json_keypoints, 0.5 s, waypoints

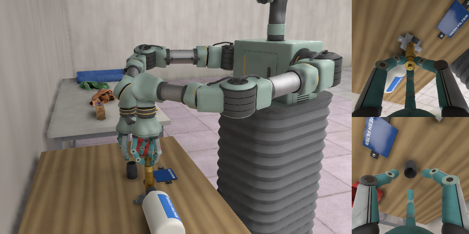R 541 -209 953, -1 0 -100, 96 -26 -1, 58, tips 0 -37 147, 32 18 146, -32 19 146. L 560 -29 1000, 0 0 -100, -72 -69 0, 18, tips 0 17 146, 15 -9 146, -14 -8 146. Base. Camera 968 776 1433, -51 -80 -31, -84 54 -1
{"right": {"points": [542.0, -208.9, 1072.5, 503.9, -198.5, 952.8, 578.7, -219.0, 952.3], "thumb": [0.0, -36.6, 146.5], "index": [32.3, 18.3, 146.3], "middle": [-31.5, 18.7, 146.5]}, "left": {"points": [560.1, -28.9, 1120.2, 546.2, -41.6, 1000.2, 573.4, -15.4, 1000.3], "thumb": [0.0, 17.3, 146.2], "index": [14.9, -8.5, 146.2], "middle": [-13.8, -8.5, 146.0]}, "base": [0.0, 0.0, 0.000]}

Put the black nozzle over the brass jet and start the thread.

{"right": {"points": [542.3, -208.4, 1072.3, 504.2, -198.2, 952.6, 579.0, -218.6, 952.1], "thumb": [0.0, -35.9, 146.4], "index": [32.7, 18.8, 146.4], "middle": [-31.1, 18.6, 146.4]}, "left": {"points": [559.7, -27.7, 1107.1, 551.7, -35.5, 987.0, 568.4, -19.4, 987.1], "thumb": [1.0, 0.8, 138.0], "index": [-15.5, 5.7, 124.3], "middle": [14.1, 2.5, 127.1]}, "base": [0.0, 0.1, 0.000]}
